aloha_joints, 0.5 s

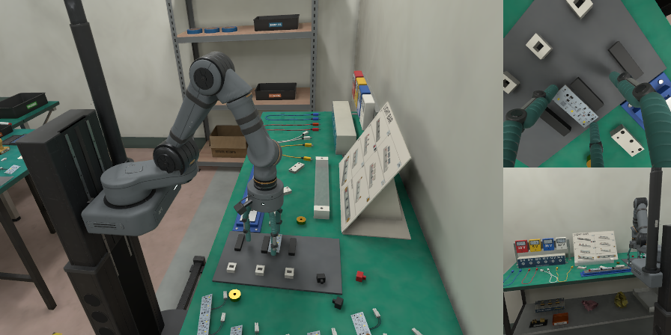R joints -22 35 25 131 -9 29 -107, 470 -5 31, -3 -1 -100, -100 2 3, 95. Torso joints 798. Base. Camera 600 -778 734, -17 85 -50, 98 16 -7
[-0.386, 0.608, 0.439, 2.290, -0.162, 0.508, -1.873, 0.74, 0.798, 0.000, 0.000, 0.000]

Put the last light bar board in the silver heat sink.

[-0.528, 0.555, 0.155, 2.398, -0.178, 0.715, -1.776, 0.72, 0.798, 0.000, 0.000, 0.000]
